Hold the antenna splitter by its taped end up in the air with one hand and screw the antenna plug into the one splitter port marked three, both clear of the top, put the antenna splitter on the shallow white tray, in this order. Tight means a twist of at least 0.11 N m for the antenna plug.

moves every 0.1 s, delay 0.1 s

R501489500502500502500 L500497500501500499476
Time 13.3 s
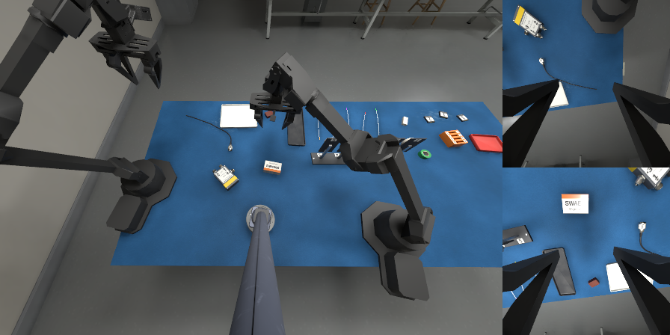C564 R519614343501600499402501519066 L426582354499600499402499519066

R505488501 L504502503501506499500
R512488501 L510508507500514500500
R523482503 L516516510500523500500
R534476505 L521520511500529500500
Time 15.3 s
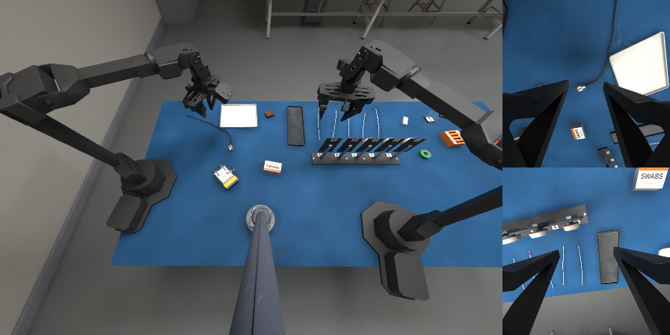C564 R569610349502600498402502519066 L463624362500600500558500581042

L521534492500539499500
L521535489500539499500
L521535487501539499500
L520535486501538499500
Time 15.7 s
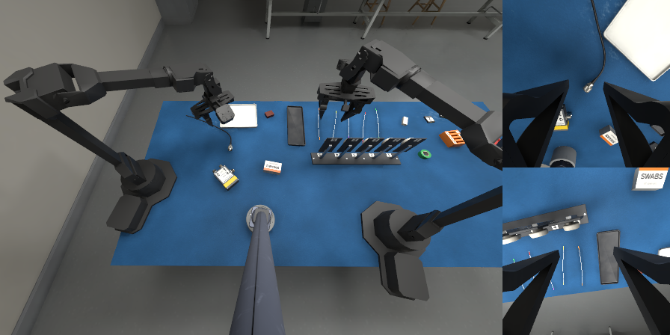C564 R569610349502600498402502519066 L468634359500600500586500551042

L518533486501536499500
L515533487501534499500
L512531487501529499500
L509529487501524500500
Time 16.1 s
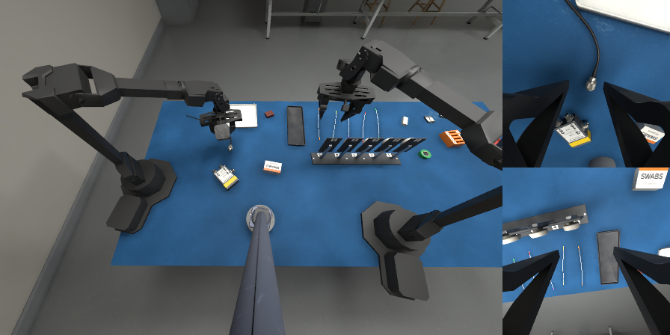C564 R569610349502600498402502519066 L474646354500600500599500510042

L507521490500517500500
L504512494
hold
L502501499
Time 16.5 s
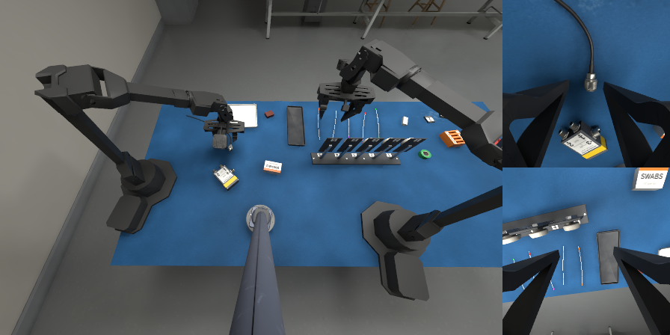C564 R569610349502600498402502519066 L475651352500600500600500499042

hold
hold
hold
L504507496499499498496
L506516493497498496500
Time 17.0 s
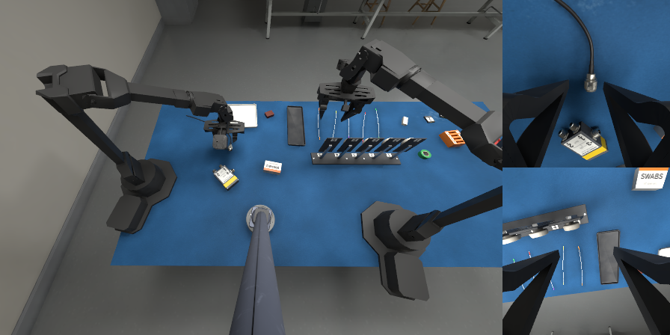C564 R569610349502600498402502519066 L475651352500600500600500499039

L506521492497497496500
L505521492497497497500
L504517495
L503514496
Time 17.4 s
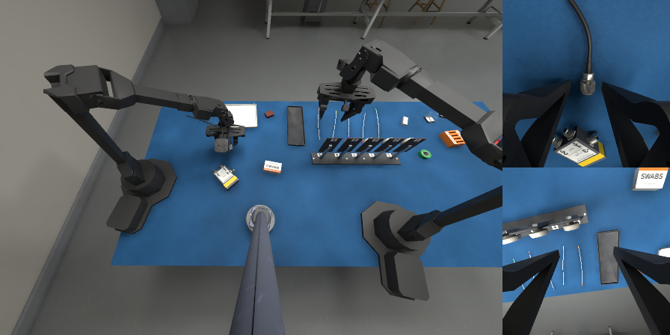C564 R569610349501600498402502519066 L476658350503600497600497502038

L502508498
hold
hold
hold
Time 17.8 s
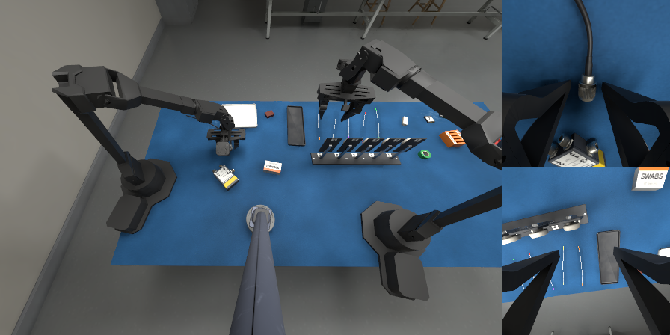C564 R569610349501600498402502519066 L476661350503600496600497503038

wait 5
L501499499500500499462
hold
hold
hold
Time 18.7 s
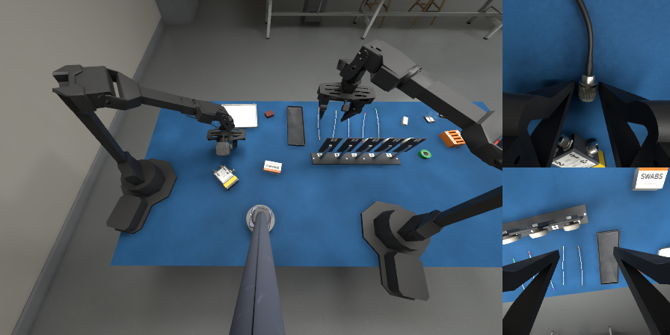C564 R569610349501600498402502519066 L476661349503600496600497503020

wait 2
L504494501501501499500
L507485502501501498500
L514475503501504497500
L524464504501508497500
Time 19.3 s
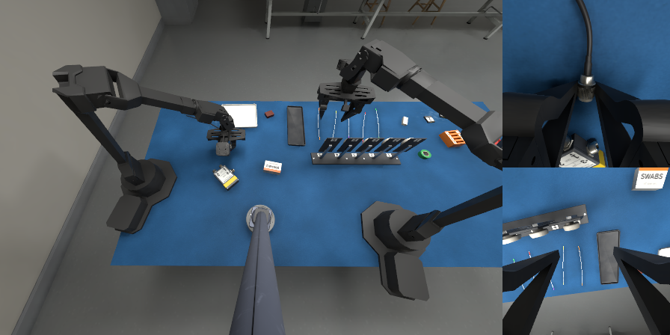C564 R569610349501600498402502519066 L476660349502600495600498502019

L537456504501515496500
L549453503501521496500
L558458500501527496500
L564467497501531497500
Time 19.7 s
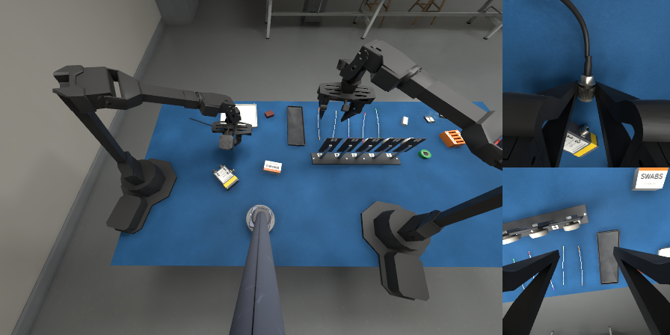C564 R569610349501600498402502519066 L489648351504600495598496481019

L567475493501533497500
L568484490501535496500
L566493487501535496500
L562502484501533496500
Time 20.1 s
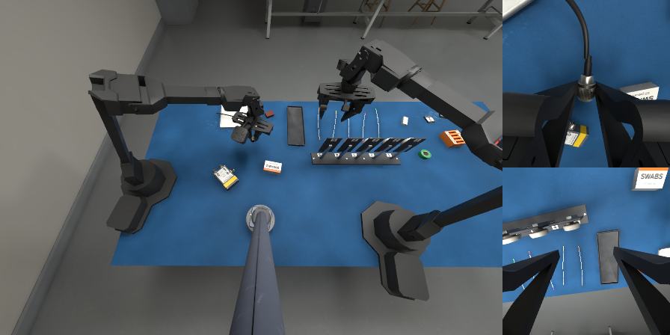C564 R569610349501600498402502519066 L507643349503600494586494449019

L555511484502529496500
L545519485502524496500
L533522489501517497500
L520522494501510498500
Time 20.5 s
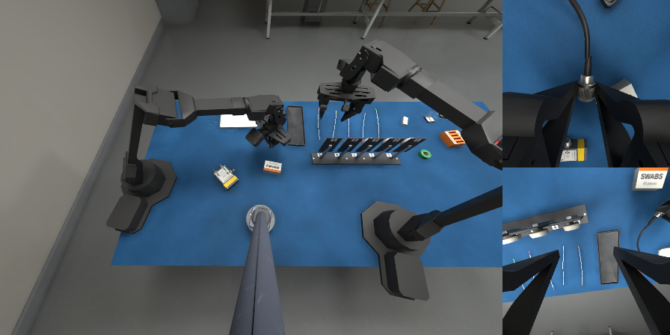C564 R569610349501600498402502519066 L523650344503600494564493423019

L511515499
hold
L505498501
hold
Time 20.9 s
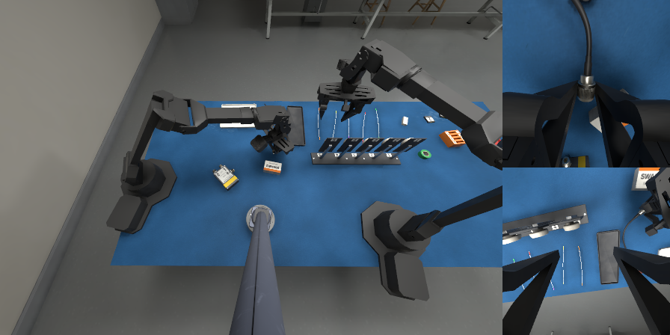C564 R569610349501600498402502519066 L526656343503600494560493420019

hold
L503495500500501499500
hold
hold
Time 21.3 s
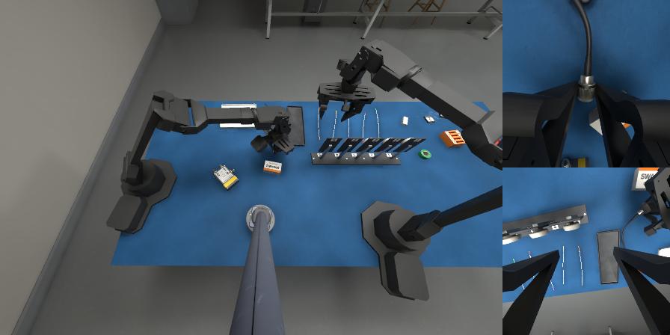C564 R569610349501600498402502519066 L526657343503600494559493420019

hold
hold
L504495501501500497500
L504498501
L504501501
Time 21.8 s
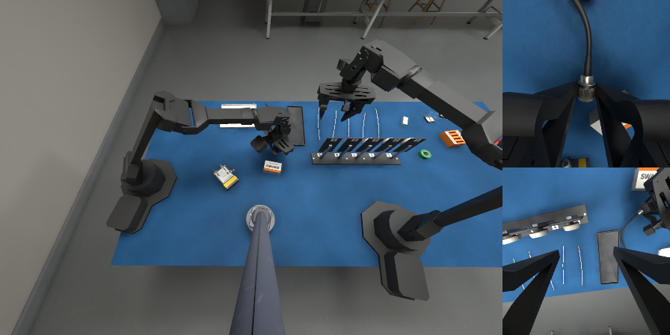C564 R569610349501600498402502519066 L526657343503600494559493420019

L503503500501499498500
L503505500
L502505500501499498500
L502503499
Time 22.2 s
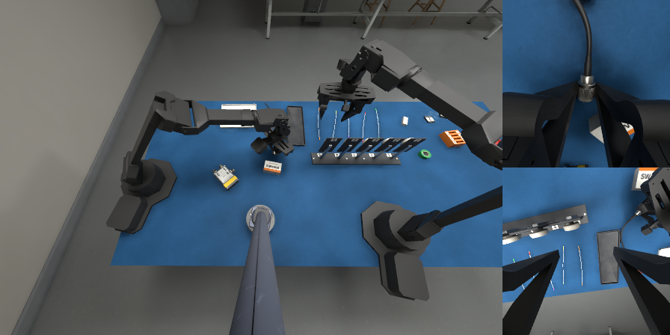C564 R569610349501600498402502519066 L526660343504600494560493420019

hold
hold
hold
L504489501501500497500
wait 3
L504489501501500497521
hold
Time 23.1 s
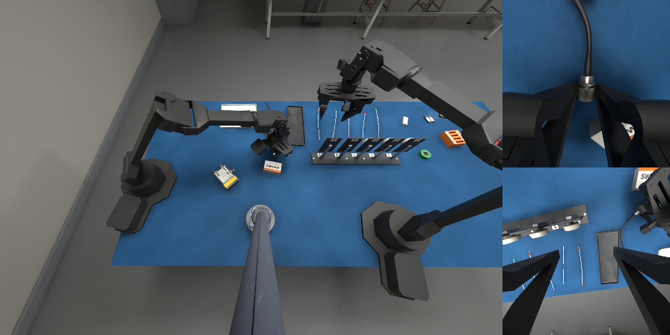C564 R569610349501600498402502519066 L527661343505600494560493421020

hold
hold
hold
hold
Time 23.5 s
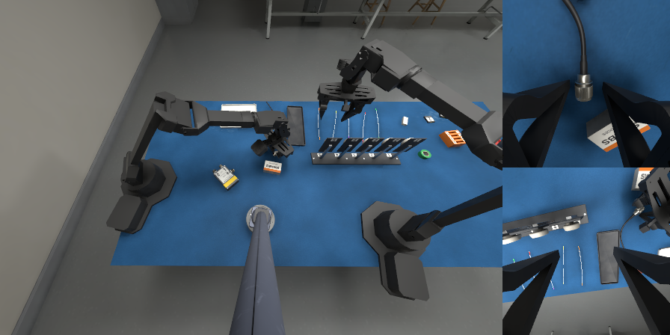C564 R569610349501600498402502519066 L527661342506600495560492420040

L501489504500499498526
L503484505501499499500
L504478505501499498500
L503465508501497497500
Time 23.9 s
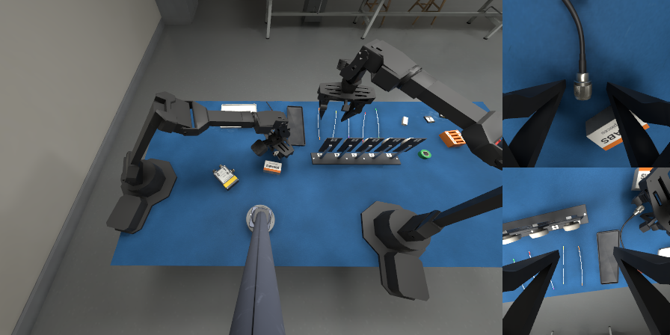C564 R569610349501600498402502519066 L527660342505600494560493420059

L502453507500494496500
L496444506498486495500
L490438505497479494500
L483442501495472494500
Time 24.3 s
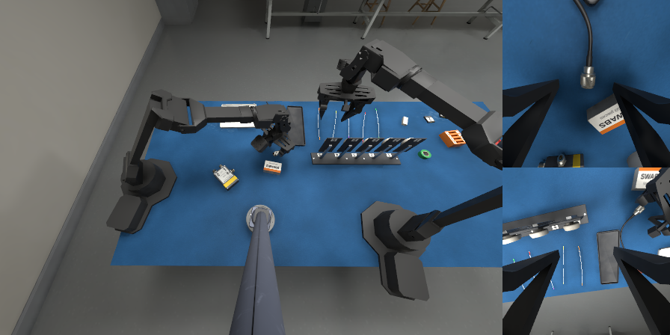C564 R569610349501600498402502519066 L524649344506600492572490432066

L477451494494468496500
L474459486492465496500
L473465479492463496500
L471469474492463497500
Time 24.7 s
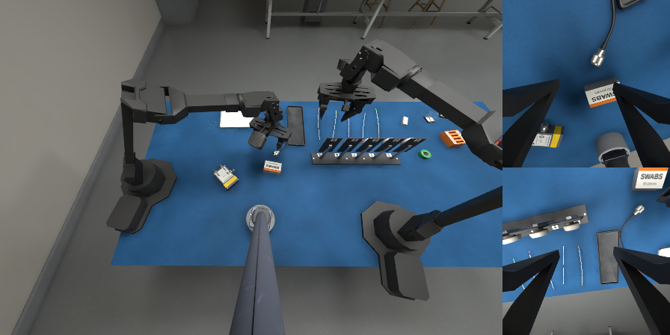C564 R569610349501600498402502519066 L516641340509599487592487463066

L469473471492462498500
L467476466491463498500
L465479462491463499500
L462483459490463500500
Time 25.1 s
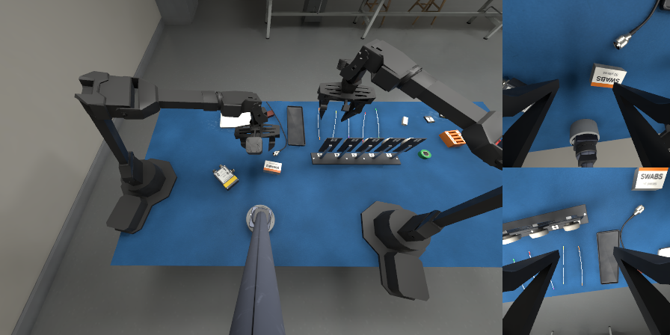C564 R569610349501600498402502519066 L505637330514598483599488509066

L460487457490464500500
L459492456490466501500
L459497456491468501500
L461505460491471501500
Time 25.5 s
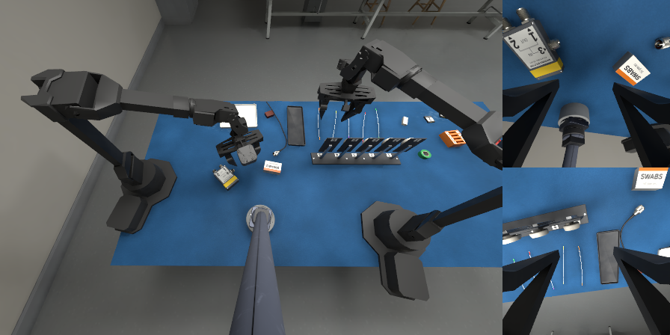C564 R569610349501600498402502519066 L491637317517596479587496550066

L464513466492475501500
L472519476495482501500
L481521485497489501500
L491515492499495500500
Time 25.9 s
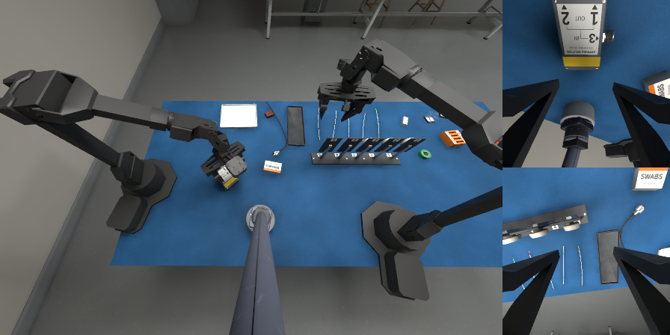C564 R569610349501600498402502519066 L481644308519595476572503569066

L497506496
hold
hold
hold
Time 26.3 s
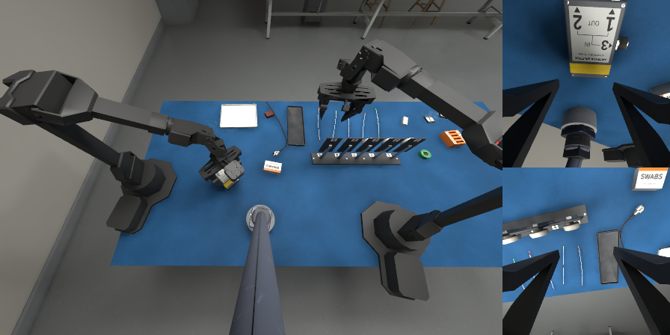C564 R569610349501600498402502519066 L480646307519595477571503570066

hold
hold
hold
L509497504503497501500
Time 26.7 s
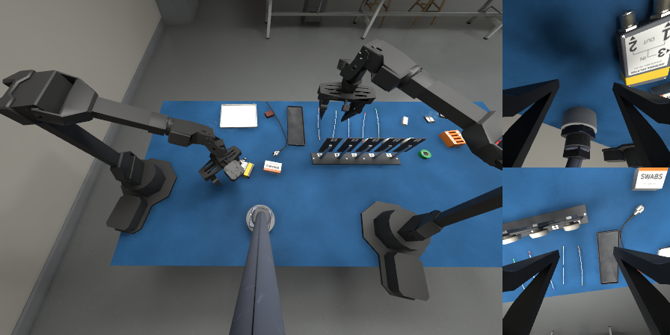C564 R569610349501600498402502519066 L480646307519595477571503570066

L517498509506494504500
L524499514509491508500
L526501516511490510500
L523503515512489511500
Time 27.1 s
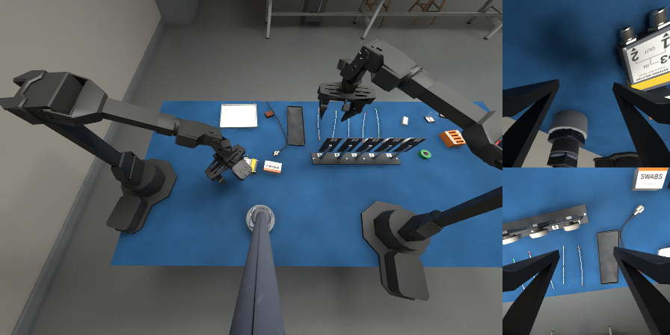C564 R569610349501600498402502519066 L485648311512598485563504577066

L519505513512489511500
L513506509510492509500
L508507507507496506500
L505504504
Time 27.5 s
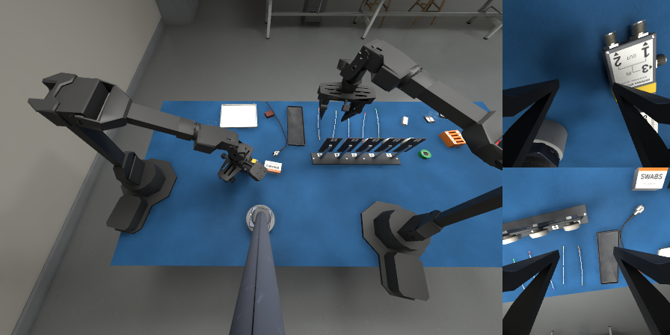C564 R569610349501600498402502519066 L488652314500600498554502584066

L505500502502500500500
L505497500
hold
hold
hold
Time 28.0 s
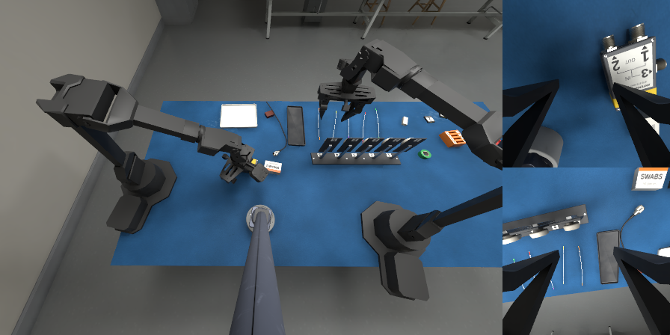C564 R569610349501600498402502519066 L488652315499600499553502584066

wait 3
L512493506500494498500
L518490512500488498500
L525489519500481498500
L528490523500478498500
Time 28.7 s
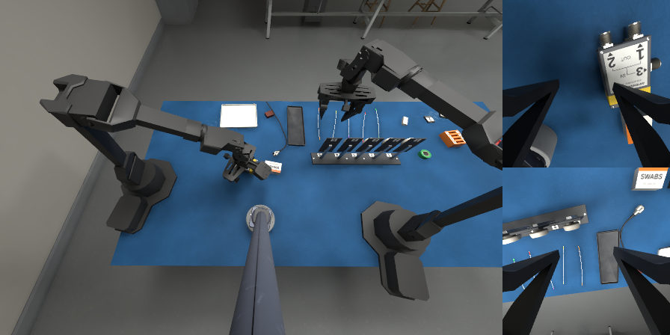C564 R569610349501600498402502519066 L491651317499600499544501590066

L531493523500477498500
L531496522501478498500
L529497520501484498500
L525498517501491498500
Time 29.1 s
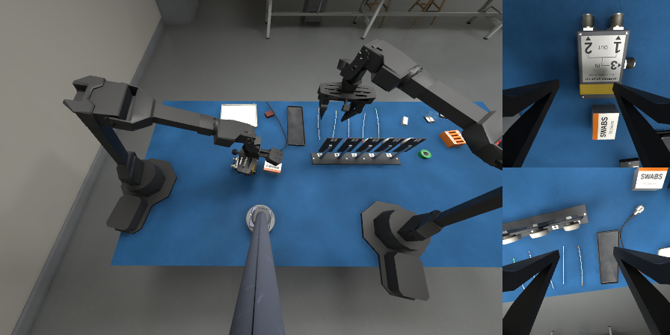C564 R569610349501600498402502519066 L500651324500600499520501598066

L518497512
hold
hold
hold
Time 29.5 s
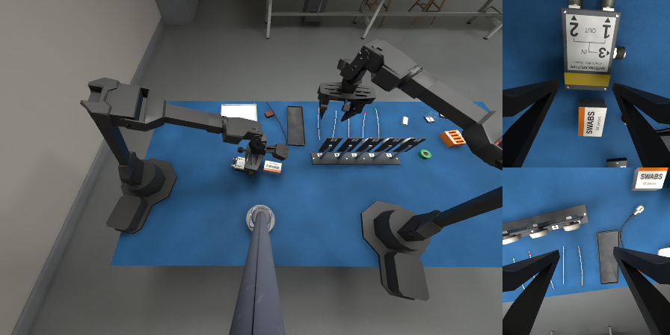C564 R569610349501600498402502519066 L503652326500600499518501598066

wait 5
L504497502500499499500
L503500502
L503504502499499500500
L503507502
